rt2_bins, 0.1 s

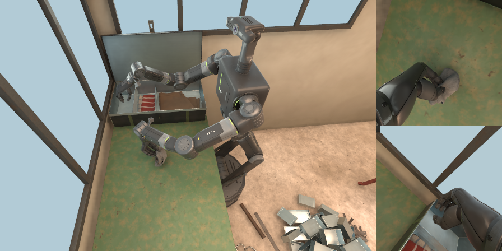R 630 -210 1064, 7 1 -100, 99 14 7, 17, tips 15 31 124, 21 63 125, 4 63 125, -13 63 122, -27 65 110. L 471 76 869, -61 33 -72, -63 35 69, 2, tips 17 -37 125, 21 -55 127, 5 -54 125, -12 -45 121, -28 -49 109. Base. Camera 392 777 1933, -10 -63 -77, -99 16 0

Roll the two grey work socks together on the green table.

0 128 128 128 128 128 128 209 128 128 128 128 128 128 128 128 128 128 128 128 128 128 128 133 127 124 131 134 130 255 128 128 128 128 128 128 128 128 128 128 128 128 128 128 128 128 128 128
